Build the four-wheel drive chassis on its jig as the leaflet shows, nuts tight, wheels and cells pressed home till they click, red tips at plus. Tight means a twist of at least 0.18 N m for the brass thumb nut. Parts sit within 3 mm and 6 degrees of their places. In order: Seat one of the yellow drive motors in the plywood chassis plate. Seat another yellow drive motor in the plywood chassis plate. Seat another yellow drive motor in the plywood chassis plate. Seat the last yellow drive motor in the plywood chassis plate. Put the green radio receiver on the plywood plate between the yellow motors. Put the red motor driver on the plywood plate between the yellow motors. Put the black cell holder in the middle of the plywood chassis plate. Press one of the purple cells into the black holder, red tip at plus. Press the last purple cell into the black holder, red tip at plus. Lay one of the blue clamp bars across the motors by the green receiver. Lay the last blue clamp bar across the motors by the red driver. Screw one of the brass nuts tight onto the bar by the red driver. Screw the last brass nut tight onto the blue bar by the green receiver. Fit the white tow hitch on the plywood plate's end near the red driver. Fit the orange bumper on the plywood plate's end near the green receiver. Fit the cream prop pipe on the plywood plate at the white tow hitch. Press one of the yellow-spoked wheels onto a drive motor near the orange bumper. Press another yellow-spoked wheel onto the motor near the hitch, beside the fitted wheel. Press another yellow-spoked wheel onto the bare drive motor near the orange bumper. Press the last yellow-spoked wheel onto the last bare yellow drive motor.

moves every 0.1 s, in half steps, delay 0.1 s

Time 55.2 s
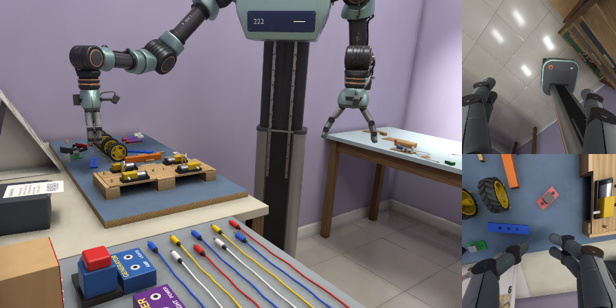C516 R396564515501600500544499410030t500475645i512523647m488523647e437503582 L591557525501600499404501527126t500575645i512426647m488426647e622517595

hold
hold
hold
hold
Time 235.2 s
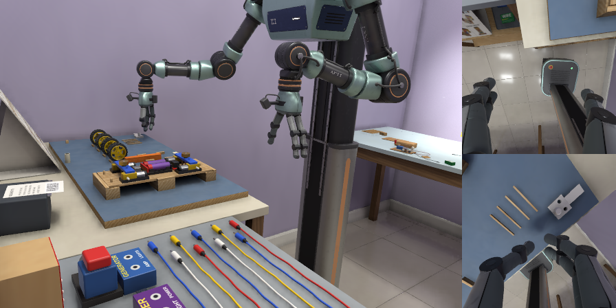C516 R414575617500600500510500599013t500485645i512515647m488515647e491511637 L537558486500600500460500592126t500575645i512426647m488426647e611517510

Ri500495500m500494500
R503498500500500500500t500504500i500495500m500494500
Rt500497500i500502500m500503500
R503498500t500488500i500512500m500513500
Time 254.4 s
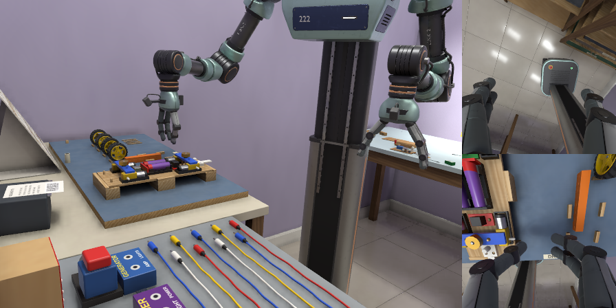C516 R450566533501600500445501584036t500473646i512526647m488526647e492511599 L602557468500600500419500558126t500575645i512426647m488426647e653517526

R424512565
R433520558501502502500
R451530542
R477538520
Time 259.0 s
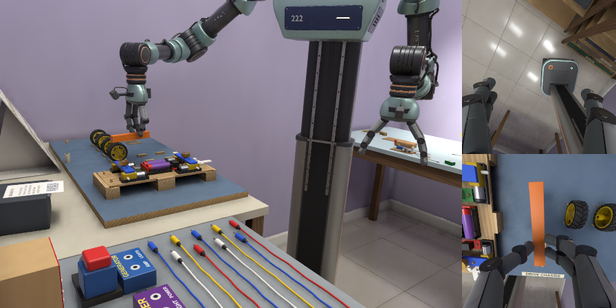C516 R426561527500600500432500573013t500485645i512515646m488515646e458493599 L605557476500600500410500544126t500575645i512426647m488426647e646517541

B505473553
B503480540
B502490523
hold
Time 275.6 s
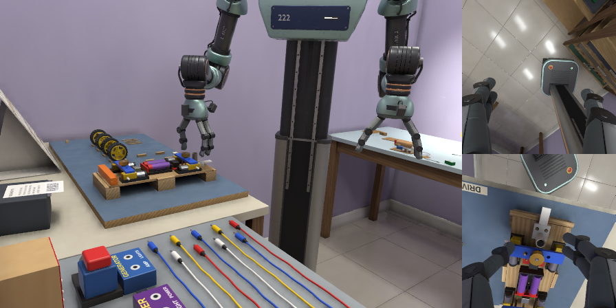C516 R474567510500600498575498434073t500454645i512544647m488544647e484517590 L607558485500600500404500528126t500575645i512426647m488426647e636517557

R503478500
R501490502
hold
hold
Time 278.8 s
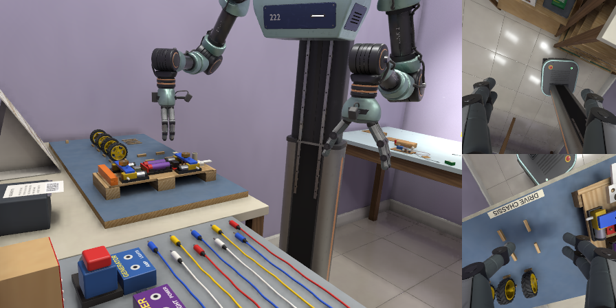C516 R445564544500600501523501403072t500455645i512544647m488544647e475505616 L577557464500600500420500559126t500575645i512426647m488426647e629517522

R413500558498544501500
R413498558498544501500
R410500557498544501500
R410500557500544500500
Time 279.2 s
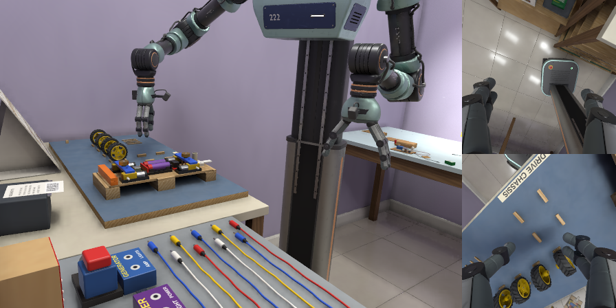C516 R426565556500600500490500400072t500455645i512544647m488544647e455480625 L577557464500600500420500559126t500575645i512426647m488426647e629517522

R412500559500544500500
R413500558500544500500
R412502559501544502500
R412500556500544503500
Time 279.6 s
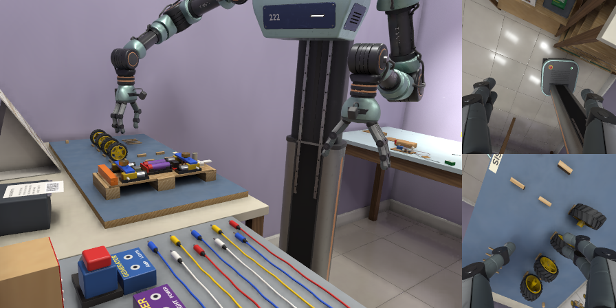C516 R407565568501600500459500409072t500455645i512544647m488544647e447466624 L577557464500600500420500559126t500575645i512426647m488426647e629517522

R413500558500544503500
R412500559501544502500
R413502558500542500500
R418502554501540502500
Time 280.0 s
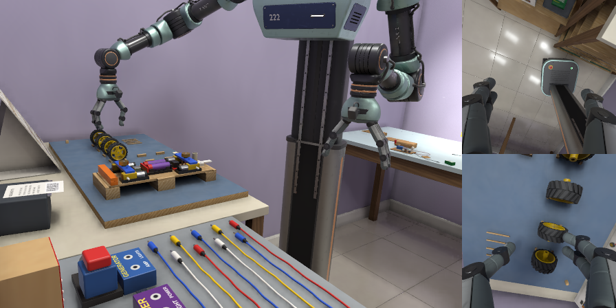C516 R387566580500600500432500427072t500455645i512544647m488544647e447472621 L577557464500600500420500559126t500575645i512426647m488426647e629517522

R434502545501534502500
R454502532501524502500
R478502517501512502500
hold
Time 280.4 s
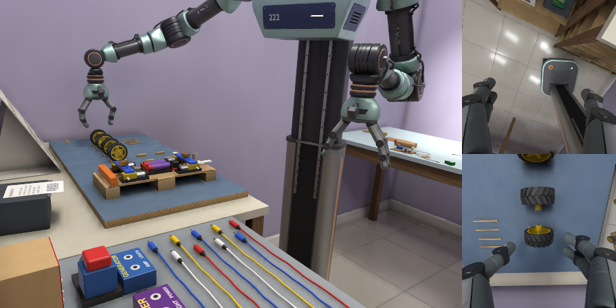C516 R374567589501600499417500444072t500455645i512544647m488544647e446481612 L577557464500600500420500559126t500575645i512426647m488426647e629517521

hold
hold
hold
hold
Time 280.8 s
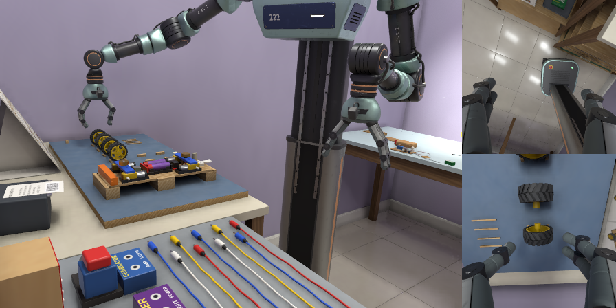C516 R374567589500600500417500444072t500455645i512544647m488544647e446482611 L577557464500600500420500559126t500575645i512426647m488426647e629517521

R503516500
R504536502
R506548501
R506544501
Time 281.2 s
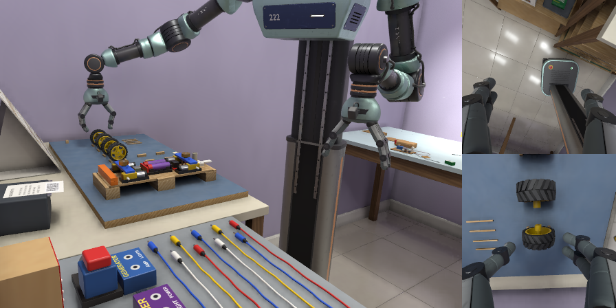C516 R374572589500600500417500444072t500455645i512544647m488544647e446485608 L577557464500600500420500559126t500575645i512426647m488426647e629517522

R506538501
R503526500
R503512500
R503502500
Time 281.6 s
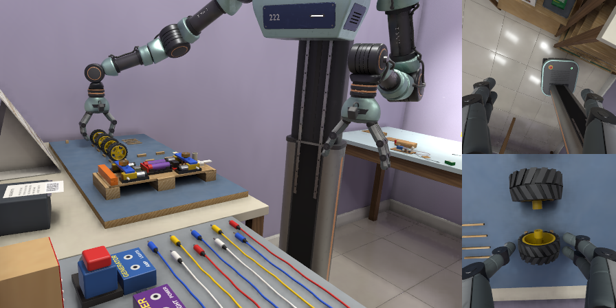C516 R374580589500600500417500444072t500455645i512544647m488544647e446489602 L577557464500600500420500559126t500575645i512426647m488426647e629517522

hold
hold
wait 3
R506496501
hold
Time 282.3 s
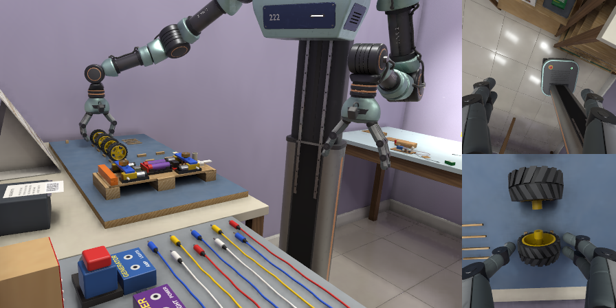C516 R374580589500600500417500444072t500455645i512544647m488544647e446490602 L577557464500600500420500559126t500575645i512426647m488426647e629517522

R503496500
hold
hold
Rt500505500i500495500m500495500
hold
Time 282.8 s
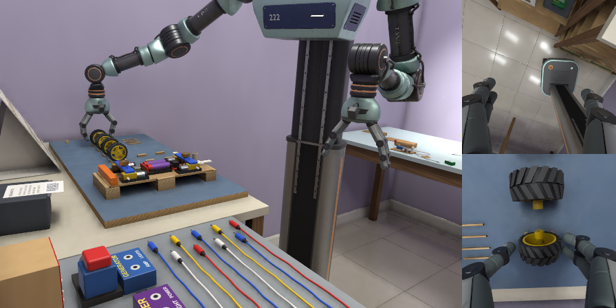C516 R374580589500600500417500444072t500455645i512544647m488544647e446490602 L577557464500600500420500559126t500575645i512426647m488426647e629517522

Rt500505500i500495500m500495500
Rt500505500i500495500m500495500
Rt500505500i500495500m500495500
Rt500501500i500499500m500499500
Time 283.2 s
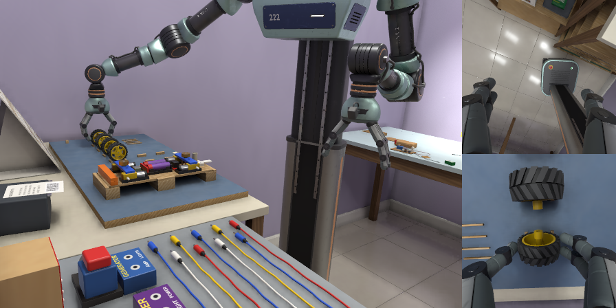C516 R374580589500600500417500444062t500460645i512539647m488539647e446490602 L577557464500600500420500559126t500575645i512426647m488426647e629517522

Rt500513498i500491499m500491499
Rt500526494i500481496m500481496
Rt500534490i500474494m500474494
Rt500532490m500474494
R503486500t500534489i500472493m500472493
R503468500t500533489
R504446502
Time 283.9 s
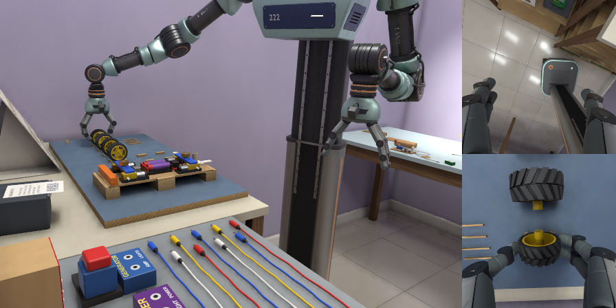C516 R374579589500600500417500444058t500463645i512538646m488538646e446489603 L577557464500600500420500559126t500575645i512426647m488426647e629517522

R501424502
R509420486
R523432458
R536454428
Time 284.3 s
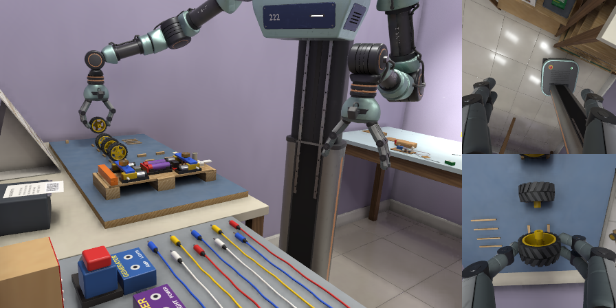C516 R375566588500600500417500444058t500463645i512538646m488538646e446480613 L577557464500600500420500559126t500575645i512426647m488426647e629517522

R544478409
R547492400
R547498400
R548498397
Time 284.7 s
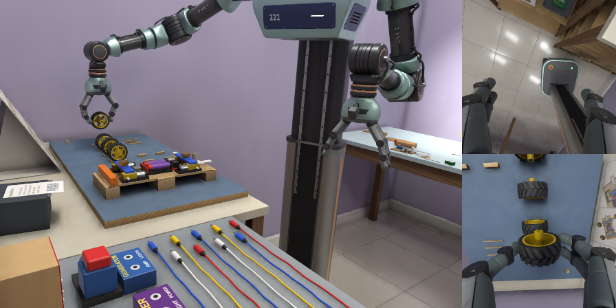C516 R383560571500600500417500444058t500463645i512538646m488538646e446480614 L577558464500600500420500559126t500575645i512426647m488426647e629517521

R550498397
R549496398500502500500
R550498397
R548498397
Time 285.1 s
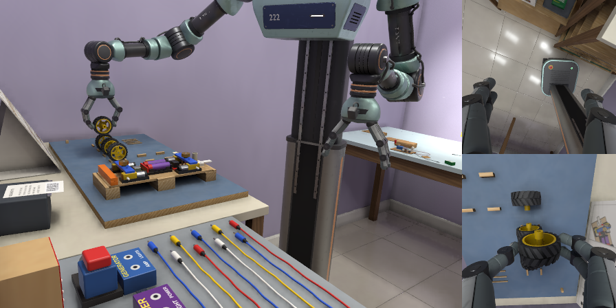C516 R393560549500600500417500444058t500463645i512538646m488538646e450493604 L577557464500600500420500559126t500575645i512426647m488426647e629517522

R549498398
R549496398
R548498401
R550498400
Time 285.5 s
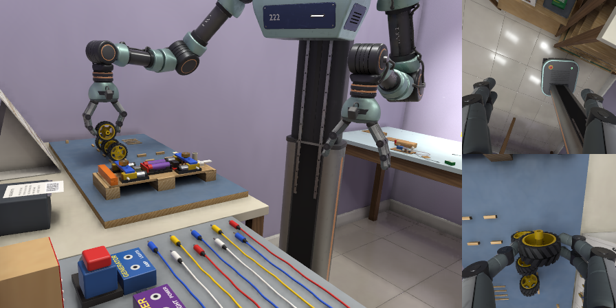C516 R403560528500600500417500445058t500463645i512538646m488538646e456505587 L577558464500600500420500559126t500575645i512426647m488426647e629517522

R549498398
R543508410
R534528429
R525546454
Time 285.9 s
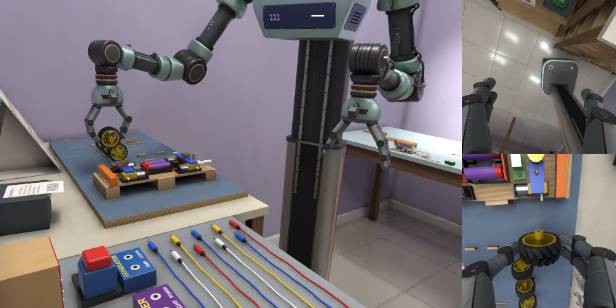C516 R412561507500600500417500445058t500463645i512538646m488538646e464512567 L577558464500600500420500559126t500575645i512426647m488426647e629517522

R511550482
R504552499
R501550504
R501536502
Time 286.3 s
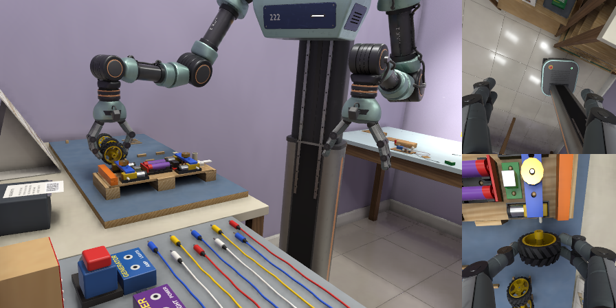C516 R415571500500600500417500445058t500463645i512538646m488538646e468513560 L577558464500600500420500559126t500575645i512426647m488426647e629517522

hold
hold
R501498502
hold
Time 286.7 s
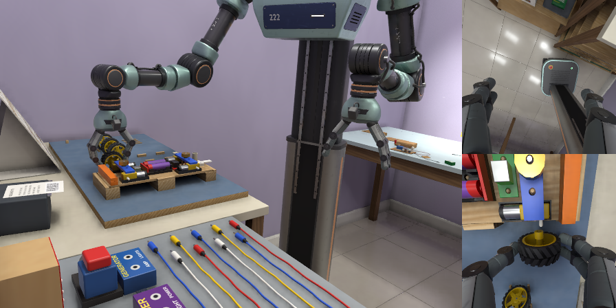C516 R415576500500600500417500445058t500463645i512538646m488538646e469513559 L577558464500600500420500559126t500575645i512426647m488426647e629517522

R502498499
R501500492500502500500
R505500486
R506498488
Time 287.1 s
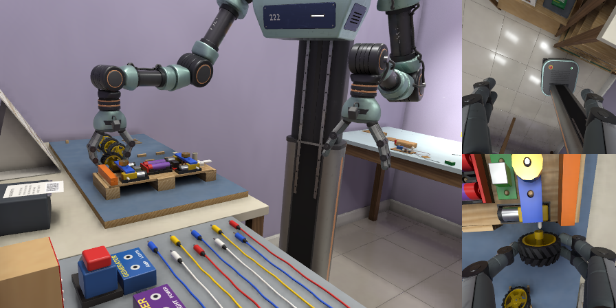C516 R415577499500600500416500445058t500463645i512538646m488538646e469513558 L577557464500600500420500559126t500575645i512426647m488426647e629517522

R507498492
hold
hold
R501496502
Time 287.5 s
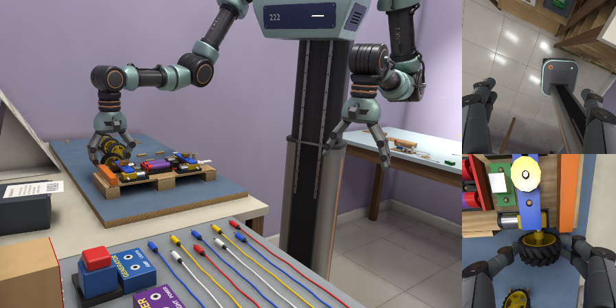C516 R416577498500600500416500445058t500463645i512538646m488538646e470513557 L577558464500600500420500559126t500575645i512426647m488426647e629517522

hold
R504498499501502502500
R508496494505506504500
R510496490506508505500
R512496486505506504500
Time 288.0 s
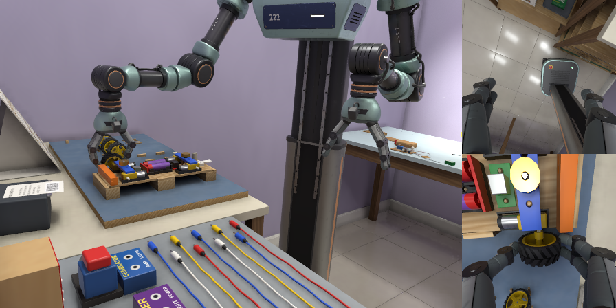C516 R417577497499600502415500447058t500463645i512538646m488538646e470513556 L577558464500600500420500559126t500575645i512426647m488426647e629517522

R514496485503504500500
R517496482
R517496482
hold
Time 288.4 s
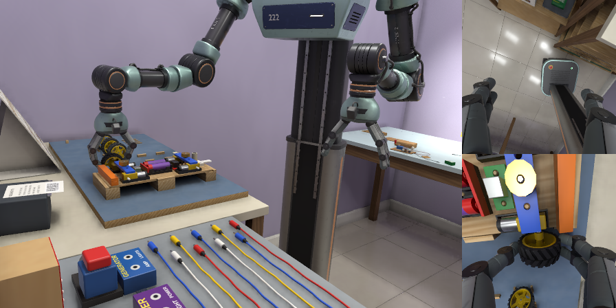C516 R417577497497600505413500450057t500463645i512538646m488538646e471513553 L577557464500600500420500560126t500575645i512426647m488426647e629517522

R512496489
R508496497496496498500
R502498503493494498500
R498498507492494496500
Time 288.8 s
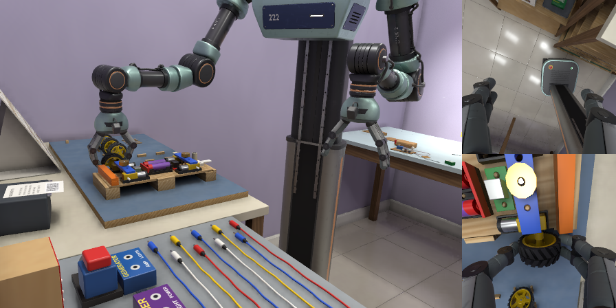C516 R417577496498600504414500449058t500463645i512538646m488538646e471513553 L577557464500600500420500559126t500575645i512426647m488426647e629517522

R497498510494494495500
R497498512
R496498511
hold
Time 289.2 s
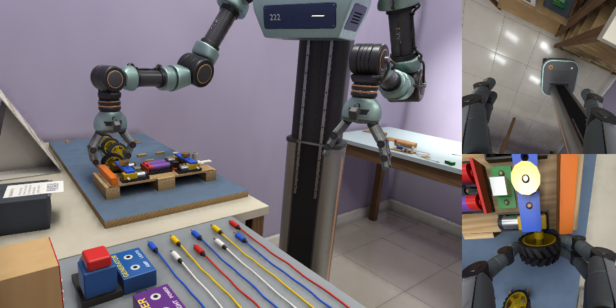C516 R417577497501600500416500445058t500463645i512538646m488538646e470513556 L578558464500600500420500559126t500575645i512426647m488426647e629517522

hold
R501498504t500525494i500479496m500478496
R501498502t500509498i500493499m500493499
R501496502t500499500i500501500m500501500
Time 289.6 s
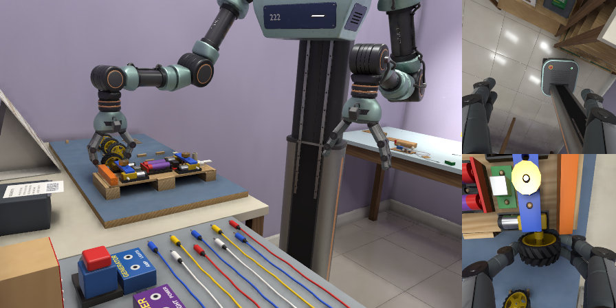C516 R417577497500600500416500445058t500463645i512538646m488538647e470513556 L578558464500600500420500559126t500575645i512426647m488426647e629517522

Rt500498500i500502500m500502500
Rt500497500i500503500m500503500
R501496502t500497500i500504500m500504500
Rt500494500i500505500m500505500
R503494500i500503500m500503500
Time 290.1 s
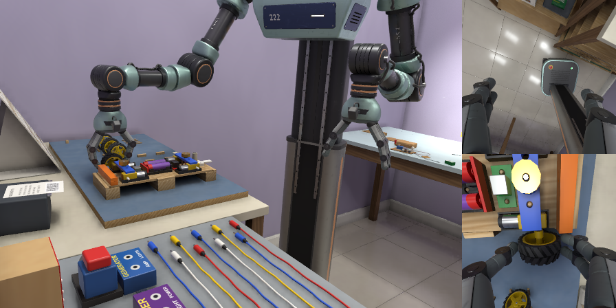C516 R417577497500600500416500446065t500459645i512542646m488542647e470513556 L577558464500600500420500559126t500575645i512426647m488426647e629517522

R503480500
R501462502
R498440511
R494432525
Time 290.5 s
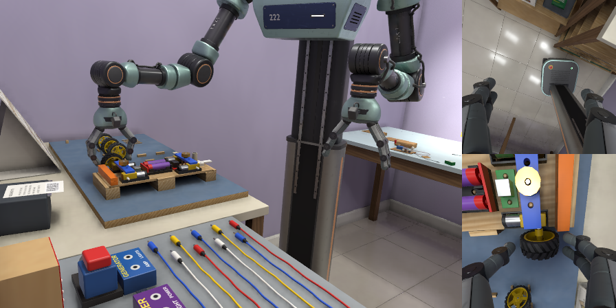C516 R417573497500600500416500446073t500454645i512544646m488544647e469513557 L577558464500600500420500559126t500575645i512426647m488426647e629517522

R484450555
R474476582
R467496600
R465502604500498500500
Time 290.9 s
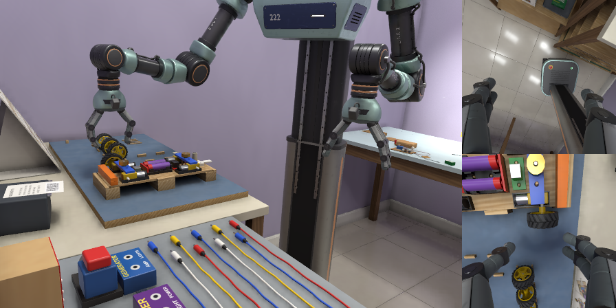C516 R413563507500600500416500446073t500454645i512545646m488544647e465512567 L578558464500600500420500559126t500575645i512426647m488426647e629517522

R467504602
R468502601
R468504601
R467504600
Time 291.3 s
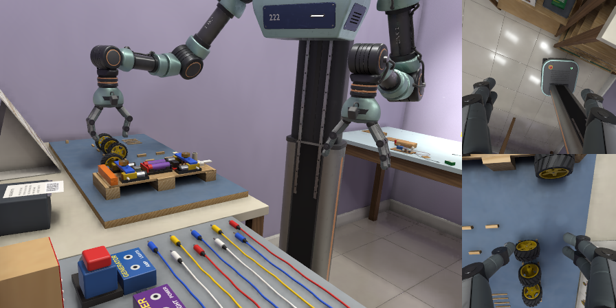C516 R405564529500600500417500445073t500454645i512545646m488544647e458506589 L577557464500600500420500559126t500575645i512426647m488426647e629517522

R467504602
R469504598500498500500
R476506578
R486510551
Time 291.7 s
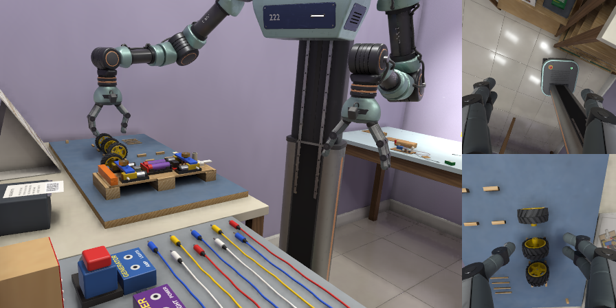C516 R398565550500600500417500444073t500454645i512545646m488544647e453495606 L577557464500600500420500559126t500575645i512426647m488426647e629517522

R495506524
hold
hold
hold
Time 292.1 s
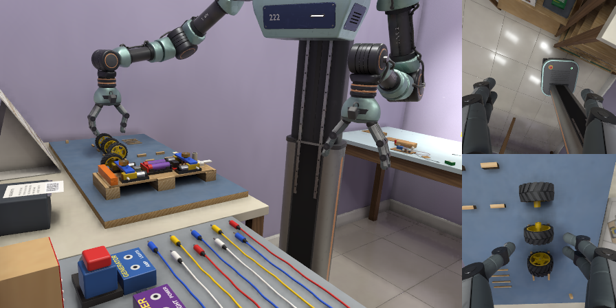C516 R396567557500600500417500444073t500454645i512545646m488544647e452491610 L577557464500600500420500559126t500575645i512426647m488426647e629517522

R504518499
R506540501
R506550501
R503546500
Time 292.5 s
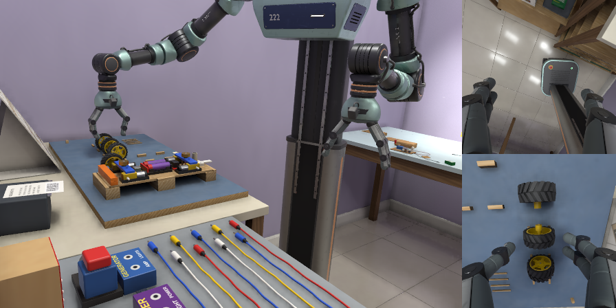C516 R396571557500600500417500444073t500454645i512545646m488544647e453494608 L577557464500600500420500559126t500575645i512426647m488426647e629517522

R502536499
R504526499
R503512500
hold
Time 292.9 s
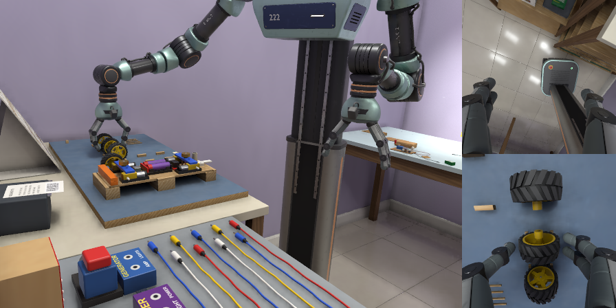C516 R396580556500600500417500444073t500454645i512545646m488544647e456499604 L577558464500600500420500559126t500575645i512426647m488426647e629517522

hold
hold
Rt500506501i500495500m500495500
R503498500
Ri500495500m500495500
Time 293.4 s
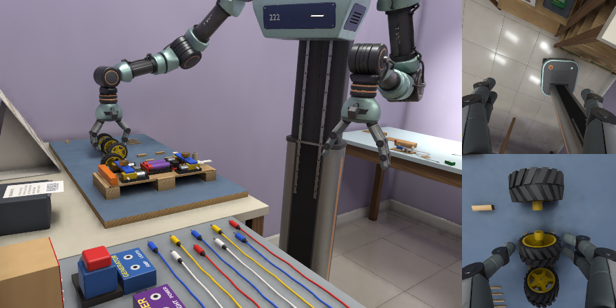C516 R396580557500600500417500444071t500455645i512544646m488544647e456499604 L577557464500600500420500559126t500575645i512426647m488426647e629517522

Rt500505500i500495500m500495500
Rt500505500i500495500m500495500
Rt500501500i500499500m500499500
Rt500513498i500491499m500491499
Rt500526494i500481497m500481497
Rt500534489i500474494m500474494
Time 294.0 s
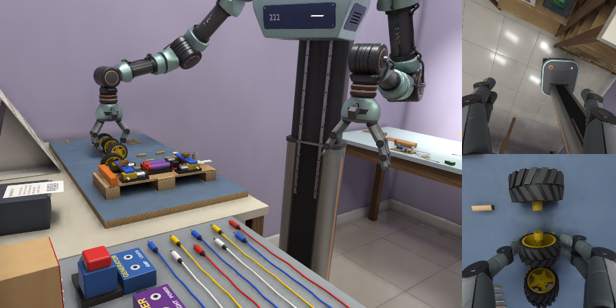C516 R396580557500600500417500444059t500462646i512539647m488539647e456499604 L577558464500600500420500559126t500575645i512426647m488426647e629517522

Rt500532489i500474494m500474494
R503486500t500533488i500472493m500472493
R503466500t500533489
R503442500
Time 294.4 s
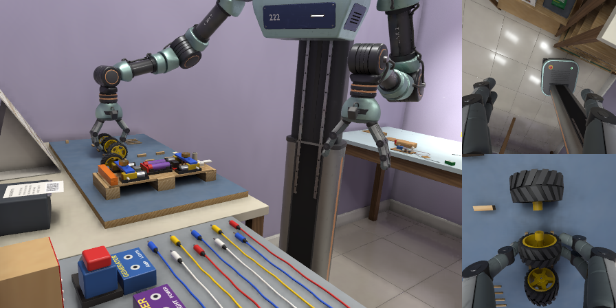C516 R396579557500600500417500444058t500464645i512538646m488538647e456499604 L577558464500600500420500559126t500575645i512426647m488426647e629517522

R504422499
R521420492
R552434476
R582458463
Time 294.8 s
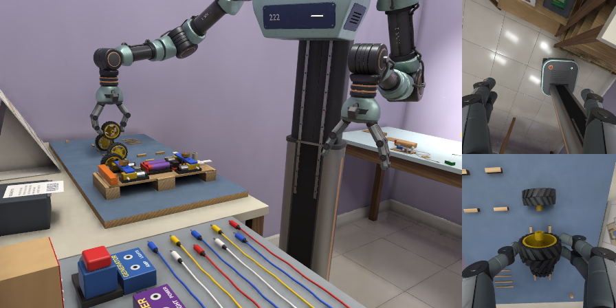C516 R399564555500600500417500444057t500464645i512538646m488538647e452490611 L577557464500600500420500559126t500575645i512426647m488426647e629517522

R600480453
R607494450
R610498447
R609498448
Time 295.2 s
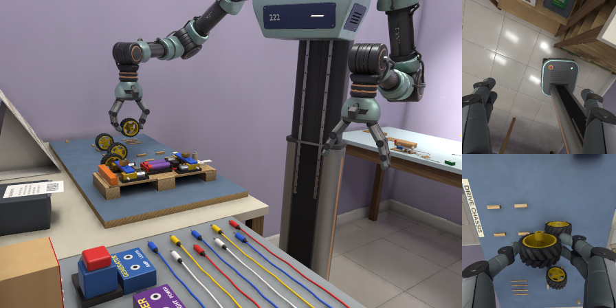C516 R419560546500600500417500444057t500464645i512538646m488538647e455491615 L577557464500600500420500559126t500575645i512426647m488426647e629517522

R606500451
R607500450
R609498448
R598508451
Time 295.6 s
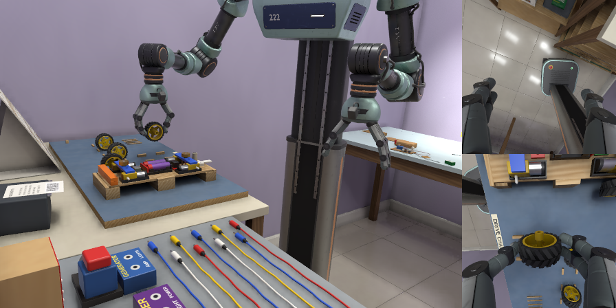C516 R442561535500600500417500444057t500464645i512538646m488538647e471507609 L577557464500600500420500559126t500575645i512426647m488426647e629517522

R583526460
R556544475
R527552490
R506556498
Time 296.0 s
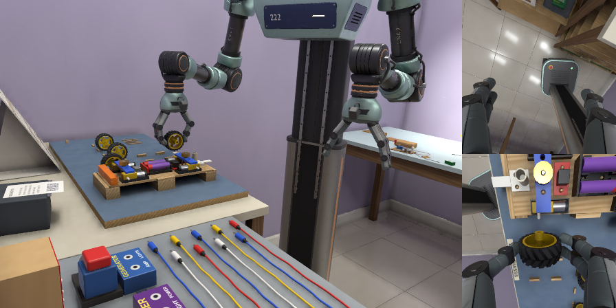C516 R457567528500600500417500444057t500464645i512538646m488538647e495520596 L578558464500600500420500559126t500575645i512426647m488426647e629517522

R500552503
R500538503
R501516502
hold
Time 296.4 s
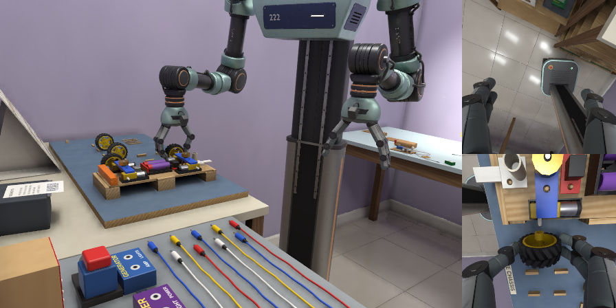C516 R457577528500600500417500444057t500464645i512538646m488538647e499521594 L577557464500600500420500559126t500575645i512426647m488426647e629517522

hold
hold
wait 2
R498500501
hold
